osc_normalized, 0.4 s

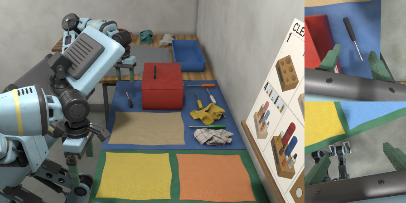R 373 -320 167, 0 0 -100, 0 -100 0, 110. L 348 367 132, 5 0 -100, -97 22 -5, 58. Base. Camera 675 -975 769, -12 87 -48, 99 14 0

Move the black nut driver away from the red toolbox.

[0.000, 0.000, 0.000, 0.000, 0.000, 0.000, -1.00, 0.029, 0.002, -0.136, -0.023, -0.015, 0.427, 0.09, 0.000, 0.000, 0.000]
